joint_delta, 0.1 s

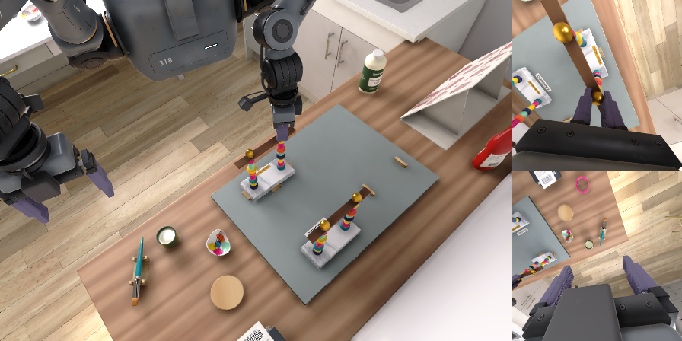R joints 148 -6 142 69 84 67 -127, 530 -313 432, 0 0 -100, 0 -100 0, 94. L joints 140 25 -128 123 -54 30 -109, 397 130 204, 0 0 -100, -93 37 0, 21. Torso joints 649. Base. Camera 892 -130 894, -51 18 -84, 42 91 -6

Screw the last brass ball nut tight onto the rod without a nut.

R501502502498501502502500 L499499503499498498226479 B500500500
